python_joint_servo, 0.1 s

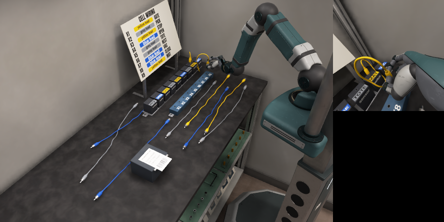R joints 11 57 109 -54 73, 702 -83 91, 77 44 -46, 50 -87 0, 0, tips 16 40 104, 24 61 108, 6 44 63. Torso joints 730. Base. Camera -352 1096 1027, 59 -50 -63, -64 -77 0
arm.servo_j([0.185, 0.991, 1.904, -0.951, 1.269])
arm.gripper.move(0.000)
arm.move_thumb(0.016, 0.040, 0.104)
arm.move_index(0.024, 0.061, 0.108)
arm.move_middle(0.006, 0.044, 0.063)
torso.move(0.730)
base.move(0.000, 0.000, 0.000)

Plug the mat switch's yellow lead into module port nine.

arm.servo_j([0.194, 1.065, 1.847, -0.966, 1.269])
arm.move_thumb(0.020, 0.053, 0.097)
arm.move_index(0.021, 0.047, 0.099)
